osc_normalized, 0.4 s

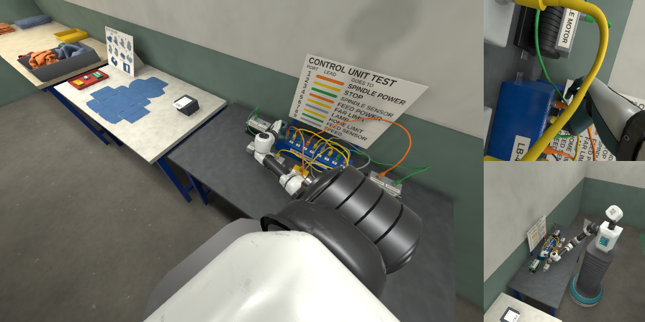R 366 -625 114, -41 -81 -42, 86 -49 12, 11, tips 17 28 106, 17 67 108, 6 42 71, -10 40 63, -22 39 56. Base. Head -39 55. Camera 47 -52 730, 44 -36 -82, -63 -77 0

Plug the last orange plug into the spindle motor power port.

[0.052, 0.105, 0.300, 0.000, 0.000, 0.000, 0.14, -0.017, -0.062, 0.074, -0.006, 0.050, 0.086, 0.000, 0.003, 0.008, 0.001, 0.000, 0.018, 0.006, 0.001, 0.010, 0.000, 0.000, 0.000, 0.000, 0.000]
